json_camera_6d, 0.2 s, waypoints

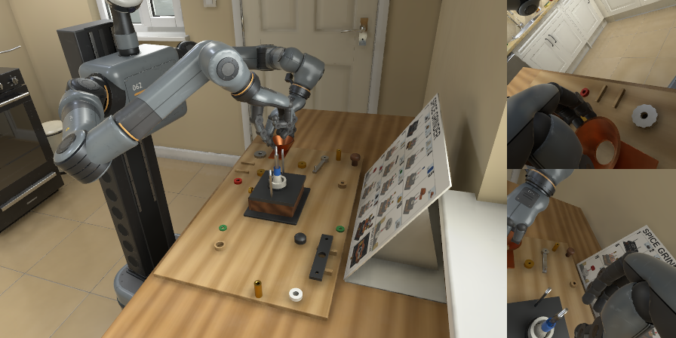R 46 -82 865, 11 83 55, 89 -32 31, 24, tips 17 26 123, 25 67 125, 6 68 124, -13 40 64. L 87 -95 1151, 7 85 52, 78 -37 50, 68, tips 17 -6 123, 28 -90 125, 6 -91 125, -13 -40 63. Base. Camera 610, -7 -85 -52
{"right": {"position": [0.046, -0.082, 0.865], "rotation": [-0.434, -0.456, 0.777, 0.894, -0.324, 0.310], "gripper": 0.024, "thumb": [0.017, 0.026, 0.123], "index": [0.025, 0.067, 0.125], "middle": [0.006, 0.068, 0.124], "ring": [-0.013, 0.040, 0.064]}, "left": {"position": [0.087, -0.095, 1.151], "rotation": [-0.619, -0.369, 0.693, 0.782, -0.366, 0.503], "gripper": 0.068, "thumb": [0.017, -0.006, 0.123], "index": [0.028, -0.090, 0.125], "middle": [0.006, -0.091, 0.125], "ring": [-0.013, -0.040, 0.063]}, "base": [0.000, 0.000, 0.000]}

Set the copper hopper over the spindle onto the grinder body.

{"right": {"position": [0.038, -0.040, 0.837], "rotation": [-0.363, -0.481, 0.798, 0.926, -0.279, 0.253], "gripper": 0.024, "thumb": [0.017, 0.027, 0.123], "index": [0.026, 0.067, 0.125], "middle": [0.006, 0.068, 0.124], "ring": [-0.013, 0.040, 0.066]}, "left": {"position": [0.082, -0.134, 1.112], "rotation": [-0.619, -0.371, 0.692, 0.782, -0.368, 0.503], "gripper": 0.053, "thumb": [0.018, -0.022, 0.123], "index": [0.026, -0.081, 0.125], "middle": [0.006, -0.083, 0.124], "ring": [-0.013, -0.040, 0.061]}, "base": [0.000, 0.000, -0.001]}
